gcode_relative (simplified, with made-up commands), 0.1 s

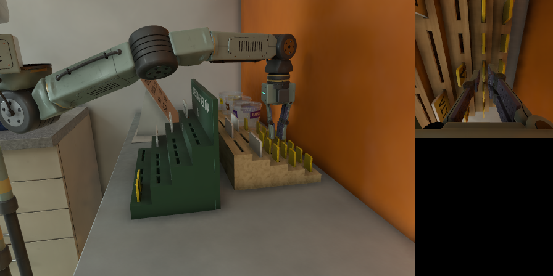R 855 -208 94, 0 0 -100, 94 -35 0, 16. Base. Camera 268 -890 359, 44 85 -30, 88 -47 -4

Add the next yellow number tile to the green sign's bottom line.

G91 G1 X0.2 Y-0.3 Z-3.0
